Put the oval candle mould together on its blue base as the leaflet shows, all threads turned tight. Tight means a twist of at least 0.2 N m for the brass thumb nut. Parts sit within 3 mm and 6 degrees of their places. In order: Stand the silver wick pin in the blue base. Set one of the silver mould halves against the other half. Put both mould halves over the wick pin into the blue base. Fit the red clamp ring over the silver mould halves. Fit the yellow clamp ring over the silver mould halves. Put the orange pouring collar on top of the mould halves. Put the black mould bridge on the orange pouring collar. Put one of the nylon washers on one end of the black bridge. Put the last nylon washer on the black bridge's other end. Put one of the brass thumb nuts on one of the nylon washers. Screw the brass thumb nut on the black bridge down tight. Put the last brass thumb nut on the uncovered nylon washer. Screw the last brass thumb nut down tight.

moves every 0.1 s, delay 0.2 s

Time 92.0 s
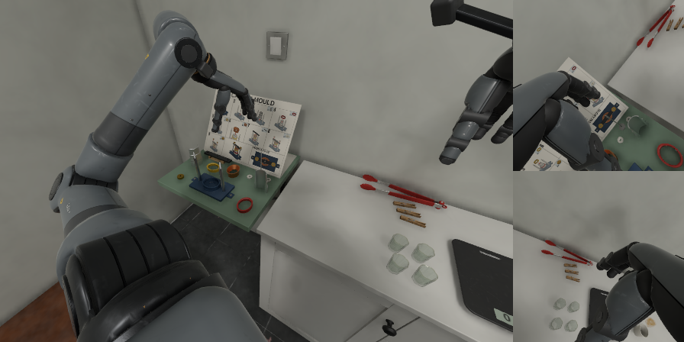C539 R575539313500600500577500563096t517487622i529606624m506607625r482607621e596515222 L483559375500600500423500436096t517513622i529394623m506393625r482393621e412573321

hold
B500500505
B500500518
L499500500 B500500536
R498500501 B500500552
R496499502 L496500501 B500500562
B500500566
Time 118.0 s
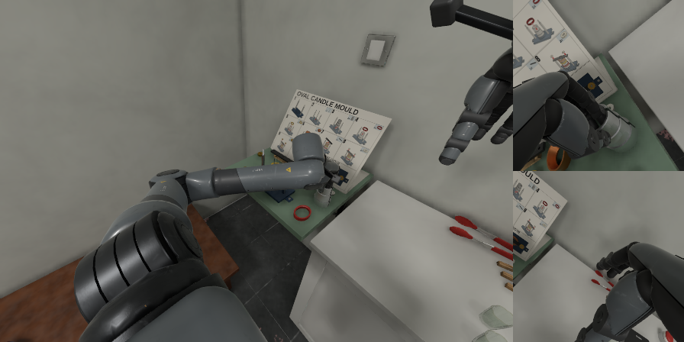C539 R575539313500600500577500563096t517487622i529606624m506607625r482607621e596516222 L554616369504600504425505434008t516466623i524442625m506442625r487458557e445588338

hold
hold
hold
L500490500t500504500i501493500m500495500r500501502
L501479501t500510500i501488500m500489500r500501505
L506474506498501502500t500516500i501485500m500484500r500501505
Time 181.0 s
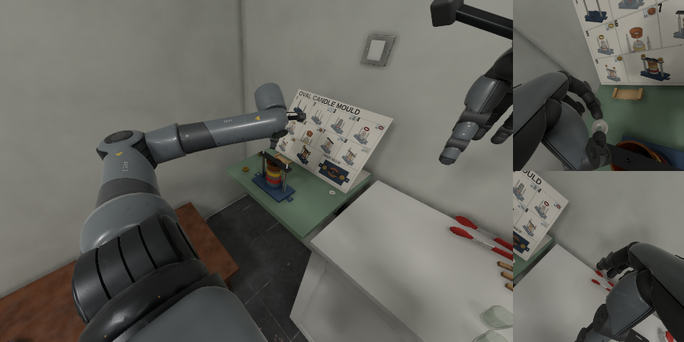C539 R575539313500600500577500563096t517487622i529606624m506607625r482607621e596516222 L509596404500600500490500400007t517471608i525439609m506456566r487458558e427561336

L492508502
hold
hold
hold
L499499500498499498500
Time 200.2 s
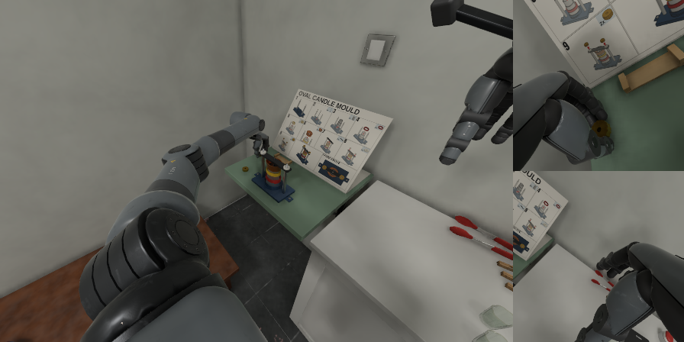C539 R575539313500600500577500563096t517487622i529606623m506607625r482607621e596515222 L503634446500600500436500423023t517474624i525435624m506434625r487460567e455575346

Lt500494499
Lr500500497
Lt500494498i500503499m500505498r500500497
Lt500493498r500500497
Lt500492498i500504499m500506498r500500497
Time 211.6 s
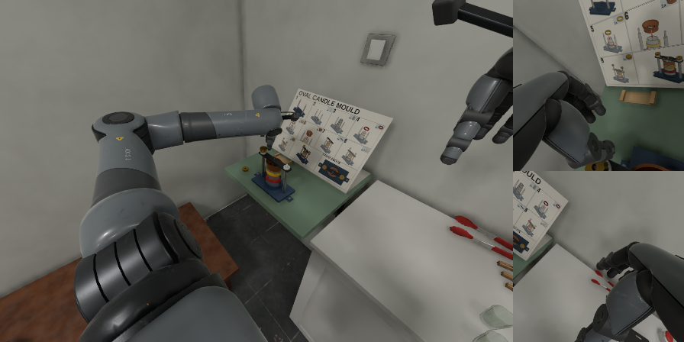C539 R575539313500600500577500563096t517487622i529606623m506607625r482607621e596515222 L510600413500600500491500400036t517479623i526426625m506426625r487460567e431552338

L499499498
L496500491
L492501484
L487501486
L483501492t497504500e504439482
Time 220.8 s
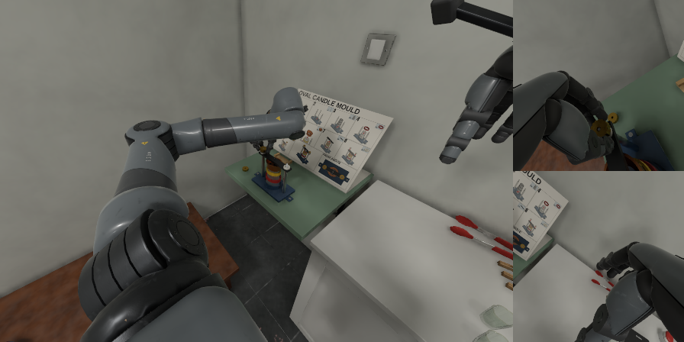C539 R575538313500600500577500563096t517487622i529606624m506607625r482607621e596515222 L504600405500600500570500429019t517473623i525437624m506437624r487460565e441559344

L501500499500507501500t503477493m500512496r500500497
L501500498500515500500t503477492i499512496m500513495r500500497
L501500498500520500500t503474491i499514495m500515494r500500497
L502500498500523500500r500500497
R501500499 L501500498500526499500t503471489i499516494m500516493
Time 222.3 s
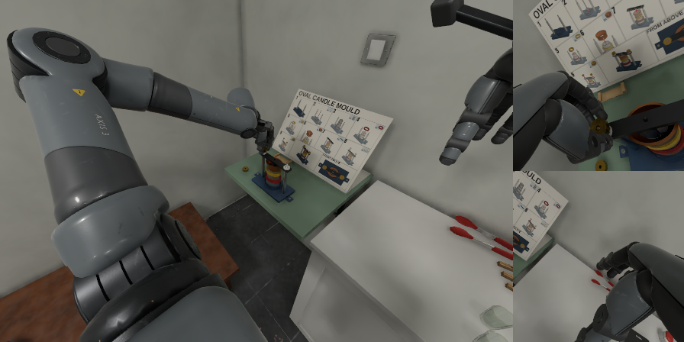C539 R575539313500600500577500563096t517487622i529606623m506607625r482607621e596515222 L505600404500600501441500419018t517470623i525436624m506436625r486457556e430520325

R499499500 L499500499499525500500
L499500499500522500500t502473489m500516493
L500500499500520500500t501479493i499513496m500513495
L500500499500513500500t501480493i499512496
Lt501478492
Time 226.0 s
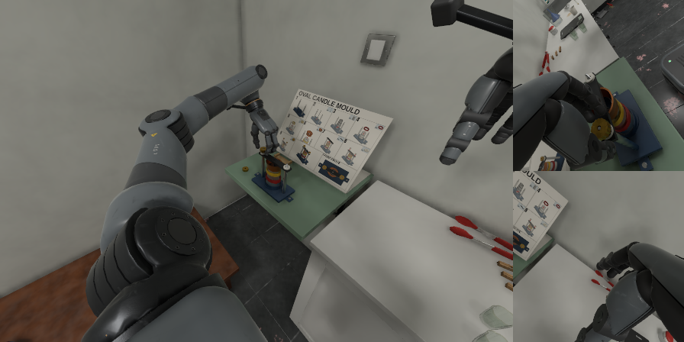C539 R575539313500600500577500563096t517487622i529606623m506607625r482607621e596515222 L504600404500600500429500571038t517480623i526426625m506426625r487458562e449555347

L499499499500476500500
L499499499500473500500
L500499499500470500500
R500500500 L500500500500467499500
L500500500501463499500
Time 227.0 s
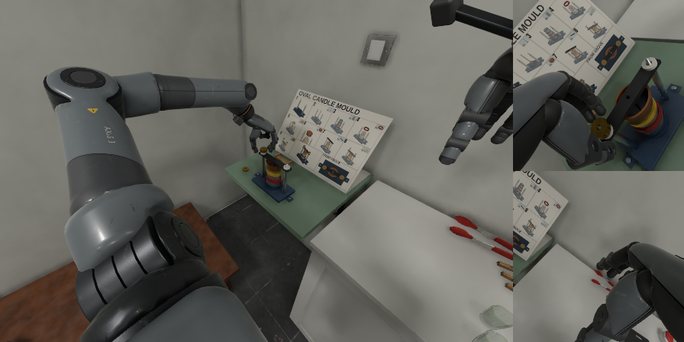C539 R575539313500600500577500563096t517487622i529606624m506607625r482607621e596515222 L504600404499600500406499466038t517480623i526427625m506426625r487459566e429532332

L500499500501467499500
L500500499500467499500
L501500499500466500500e505492498
L501500500501464500500
L501500502501463499500
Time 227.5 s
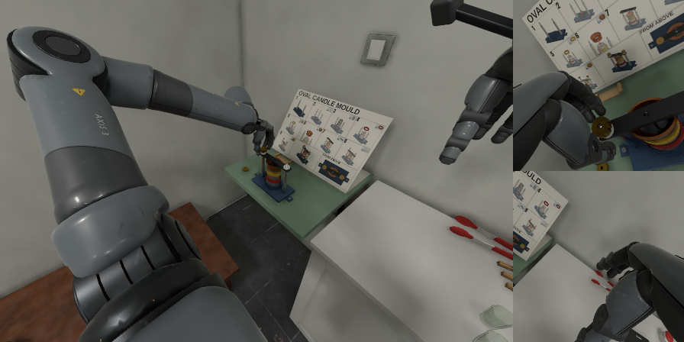C539 R575539313500600500577500563096t517487622i529606624m506607625r482607621e596515222 L504600404499600499451499413038t517480623i526427625m506426625r487459566e430519325

L501500502500462500500
L499499502500460500500
L498499502501461500500e500573528
L499500501501464500500
L502500499500468500500
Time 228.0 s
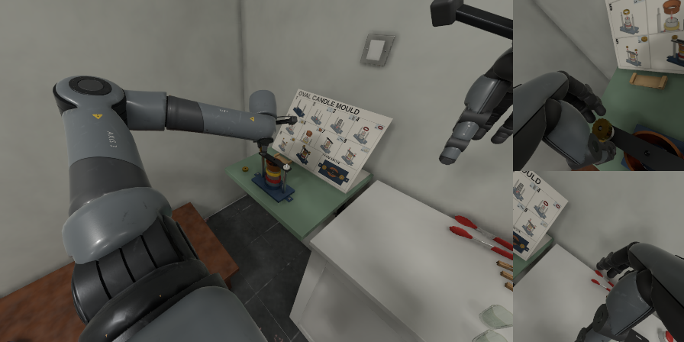C539 R575539313500600500577500563096t517487622i529606624m506607625r482607621e596515222 L504600405500600500515500401038t517480623i526427625m506426625r487459566e428535333

L501500498499471501500e523531516
L502500499499475501500
R500499499 L502500499500479500500
L500501500500488500500
R499500500 L499500500500496501500
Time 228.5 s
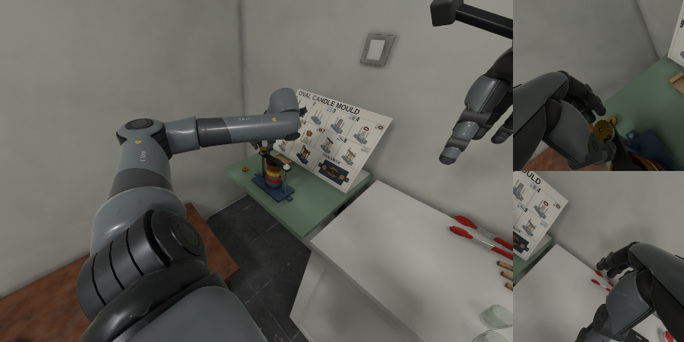C539 R575539313500600500577500563096t517487622i529606623m506607625r482607621e596515222 L504600405500600500568500427038t517480623i526427625m506426625r487459566e440559343

hold
hold
L501501499
L503501499t500498500i500503500m500503500
Lt500496500i500505500m500505500
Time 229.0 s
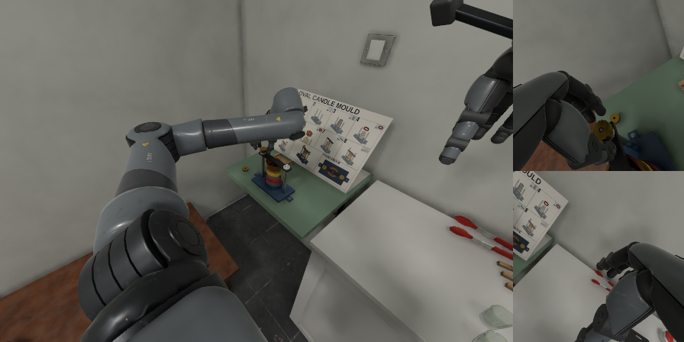C539 R575539313500600500577500563096t517487622i529606623m506607625r482607621e596515222 L504600405499600500571501429038t517480623i526427625m506426625r487459566e441560344

Li500505500m500505500
Lt499496501i500505500m500505500
Li500505500m500505500
Lt500496500i500505500m500505500
Lt500494500i499505500m500506500
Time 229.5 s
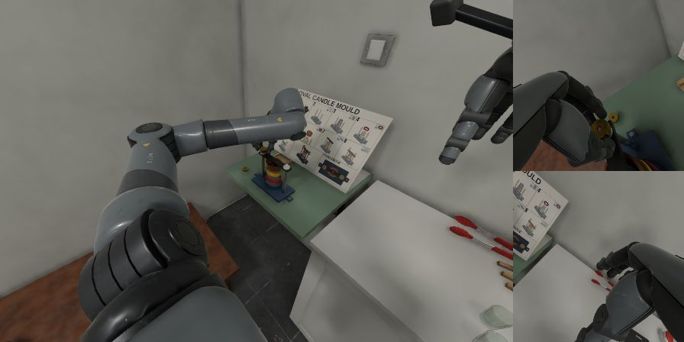C539 R575539313500600500577500563096t517487622i529606624m506607625r482607621e596515222 L504600405499600500570501429027t517476624i525433625m506432625r487459566e442561344

Lt500494500i500501500m500506500
Lt500495499i500504499m500503499
Lt502482495i499510497m500508496r500500498
R501500499 L501500500t503472489i499515495m500513493r500500497
Lt502478492i499512496m500511495
L501500499500501500500i499512496r500500497
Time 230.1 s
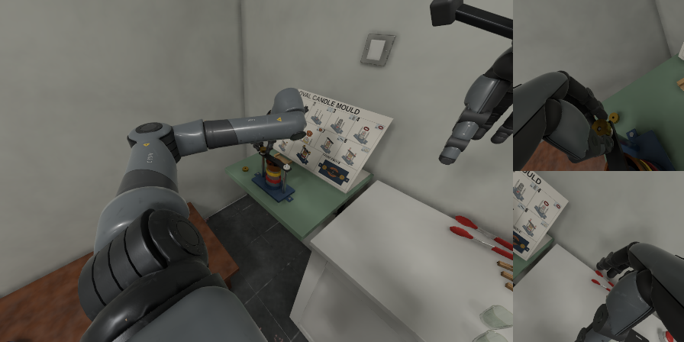C539 R575539313500600500577500563096t517487622i529606624m506607625r482607621e596515222 L504600405499600500570500429019t517472624i525436625m506437625r487459565e442561344

L501500499500507500500t503478493m500511495r500500497
L502499498500515500500t503476492i499513496m500512495
L501500498500522499500t503475491i499514495m500513494r500500497
L501500498500526499500t503472489i499516494m500514493
L501500498500530500500t504471488i499517494m500515493r500499497e477463484
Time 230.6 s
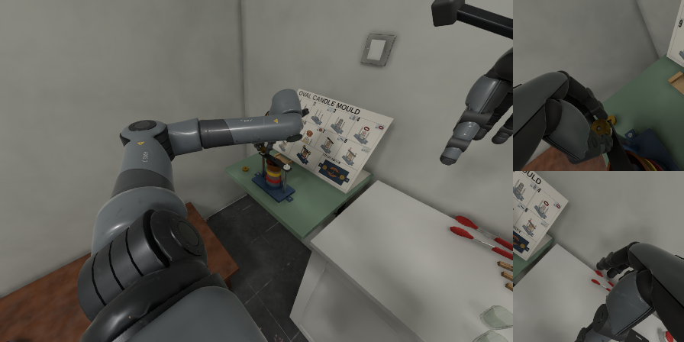C539 R575539313500600500577500563096t517487622i529606624m506607625r482607621e596515222 L505600404499600500559501419018t517471623i525436625m506437625r487459561e439559343

L501500498499535500500
L501500498499536500500r500499498
L501500497499536500500r500499499
L501500497499533500500
L500500498500528499500
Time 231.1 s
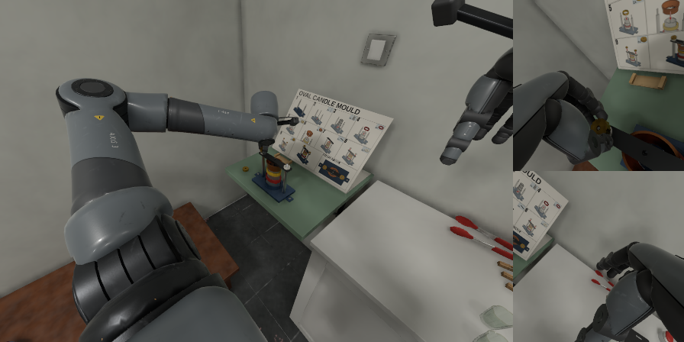C539 R575539313500600500577500563096t517487622i529606623m506607625r482607621e597515222 L505600404499600500494500400018t517470623i525436625m506436624r487458557e430529330

L500500498500523499500
L500500498499519500500
L500500498499511500500
hold
R500499499 L500500498
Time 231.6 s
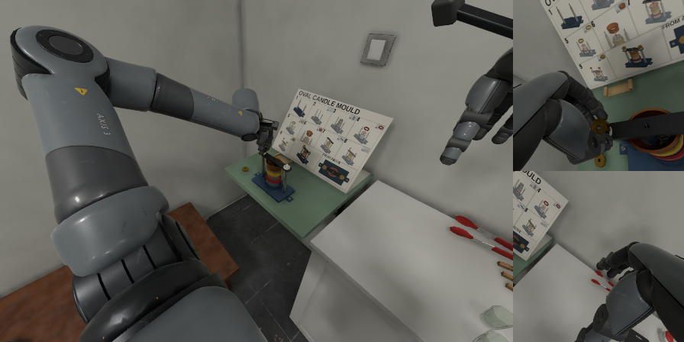C539 R575539313500600500577500563096t517487622i529606624m506607625r482607621e596515222 L505600404499600500456500410018t517470623i525436625m506436624r486458557e431519325

Lt502472489
L500500498500501500500
L500499498500507500500
L499499498500514500500
L499499499499521500500
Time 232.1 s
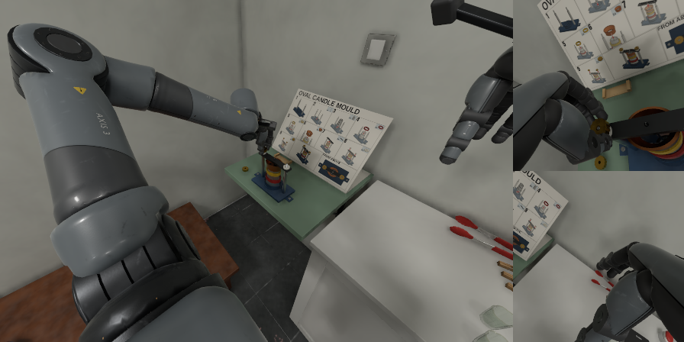C539 R575539313500600500577500563096t517487622i529606624m506607625r482607621e596515222 L505600404499600501451500413018t517470623i525436625m506436625r486458557e431518324

L499499499499526500500
L498499499500528500500
L499499499500528500500
L499499499500525500500
L499499499500519501500
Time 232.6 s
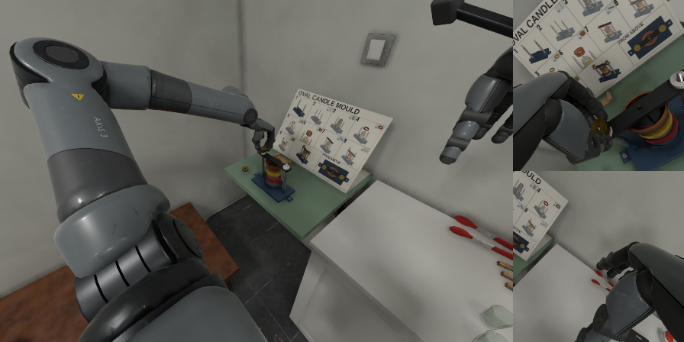C539 R575539313500600500577500563096t517487622i529606624m506607625r482607621e596515222 L504600404500600501420501440018t517470623i525436625m506436625r486458557e428522326

L500499499500511501500
hold
hold
hold
L498499499500507500500
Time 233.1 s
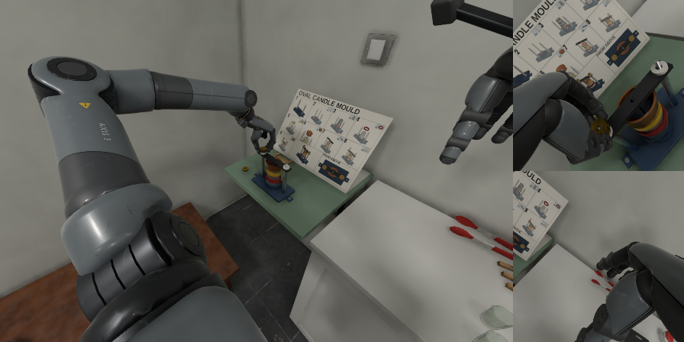C539 R575539313500600500577500563096t517487622i529606624m506607625r482607621e596515222 L504600404500600501408500460018t517470623i525436625m506436625r486458557e428528329

L498499499500515500500
L498499500500522501500
L498498500500527501500
L498498500500529500500
L499498500500528500500
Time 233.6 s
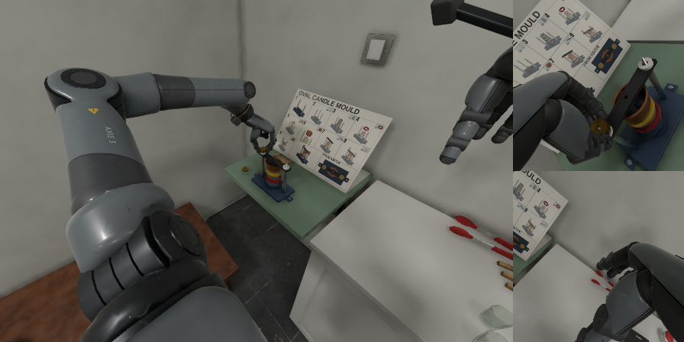C539 R575539313500600500577500563096t517487622i529606624m506607625r482607621e596515222 L504600404500600501401500490018t517470623i525436625m506436625r486458557e429534333

L499498500500524500500
L499498500500519500500
L499498499500510501500
L499498499500503501500
hold
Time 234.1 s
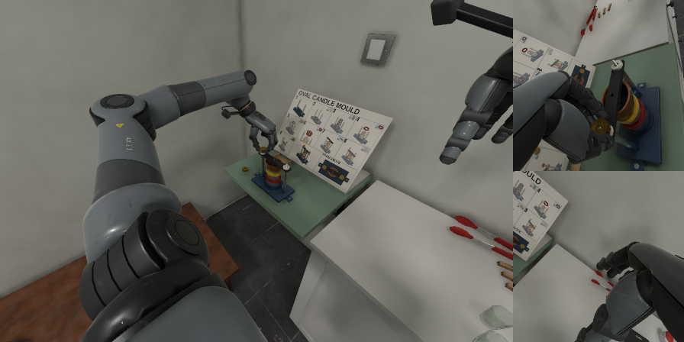C539 R575539313500600500577500563096t517487622i529606624m506607625r482607621e596515222 L504600404500600500404500528018t518470623i525436625m506437624r486458557e435545339

hold
hold
L498499500500508500500
L498499500500516500500
L498499500500522500500
L498499500501526500500t500473489i499518493
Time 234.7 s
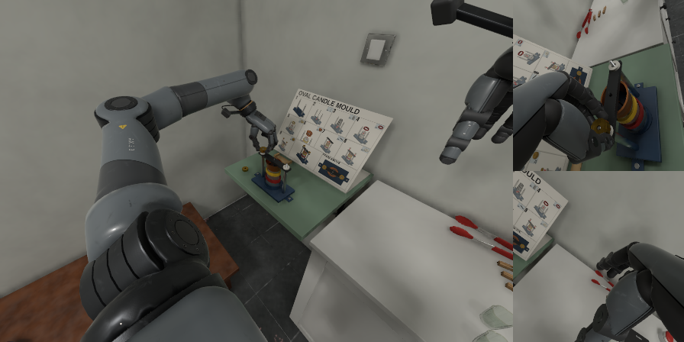C539 R575539313500600500577500563096t517487622i529606623m506607625r482607621e596515222 L504600404501600500407500536017t518470623i525436625m506437624r486458557e437548342

L498499500501525501500
L498499500500520501500
L498499500500511501500
hold
hold
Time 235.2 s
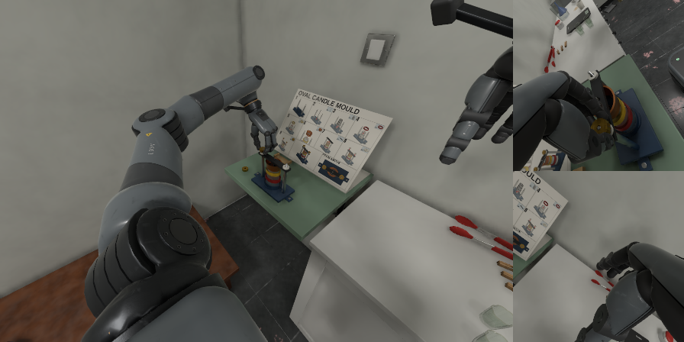C539 R575539313500600500577500563096t517487622i529606624m506607625r482607621e596515222 L503600404501600500428501570017t519470623i525436625m506437624r486458557e448554346

L498499500500501500500t498479493i499514495m500511495
Lt499493498i500505498m500504498
Lt500501500i500499500m500499500
Lt500501500i500499500m500499500
Lt499502500i500499500m500499500
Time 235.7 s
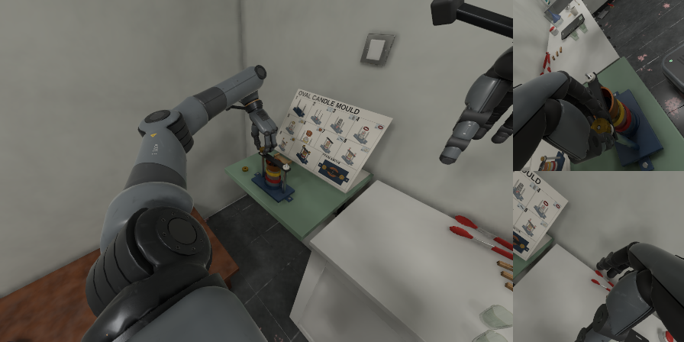C539 R575539313500600500577500563096t517487622i529606624m506607625r482607621e596515222 L504600404501600500429501571018t519471623i525435625m506437625r486458557e449555347

Lt500502500i500499500m500499500
Lt499506500i500496500m500495500r500501501
Lt499507500i501492499m500492499r500501505
L500500499t498506501i501494500m500492499r500502506
Li500497500m500496500r500502506
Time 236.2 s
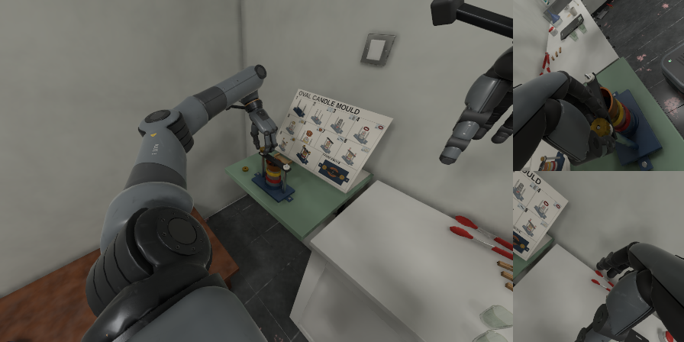C539 R575539313500600500577500563096t517487622i529606624m506607625r482607621e596515222 L503600404501600500430500571028t519475623i526431625m506431625r487458558e449555347

R501500499 L501499500500498500500m500499500r500501505
L502499499500491500500t499500500m500501500
L502500498500482500500
L501500499500476500500m500501500r500500501
L500499500500472500500e474480487
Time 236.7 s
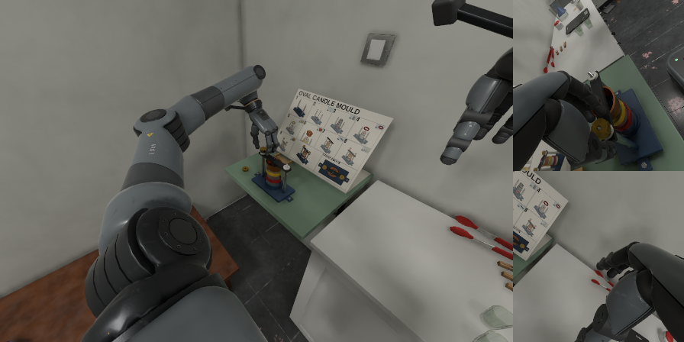C539 R575539313500600500577500563096t517487622i529606623m506607625r482607621e596515222 L504600404500600500420500560037t517480624i526426625m506426624r487460566e444553345

L500499500500466500500
R500500500 L500499499500462500500
L500500499500458499500
L500500499500455499500
L500500500500458500500
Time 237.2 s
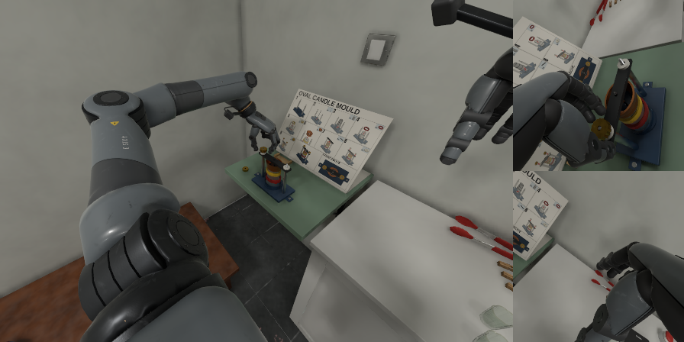C539 R575539313500600500577500563096t517487622i529606624m506607625r482607621e596515222 L504600404499600500400499507037t517480624i526426625m506426624r487460566e433542338

R500500500 L499500500501462500500
L499500500501464500500
L500500500500467500500
L501500500500468499500
L501500500501469499500
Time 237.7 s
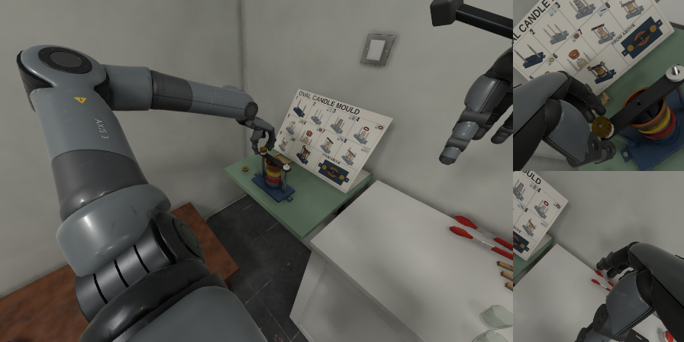C539 R575539313500600500577500563096t517487622i529606624m506607625r482607621e596515222 L504600404499600500426499432037t517480624i526426625m506426624r487460566e429522326

L501500500501471499500
L501500500500473499500e506497501
L500499501500477500500
L500499501500486500500
hold
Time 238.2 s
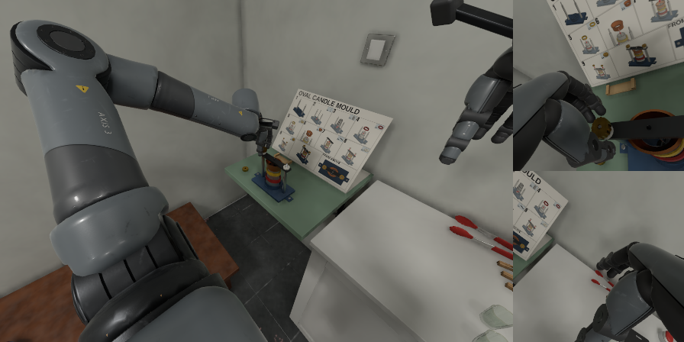C539 R575539313500600500577500563096t517487622i529606623m506607625r482607621e596515222 L504600404500600500466500406037t517480624i526426625m506426624r487460566e432518325

hold
hold
L501500499
L502500499t500496500i500503500m500503500
L502500500t500494500i499506500m500505500
Lm500505500
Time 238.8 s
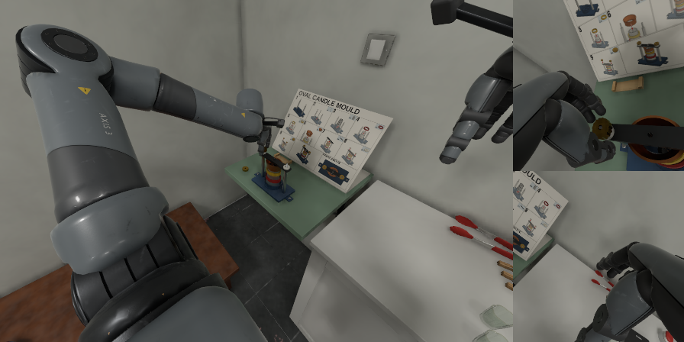C539 R575538313500600500577500563096t517487622i529606623m506607625r482607621e596515222 L504599404500600500474500404037t517480624i526426625m506426624r487460566e432519326

Lt500495500i499506500m500505500
Lt500495500i499506500m500505500
Lt500500499i499506500m500505500
Li499506500m500505500
Lt500498499i500502499m500501500
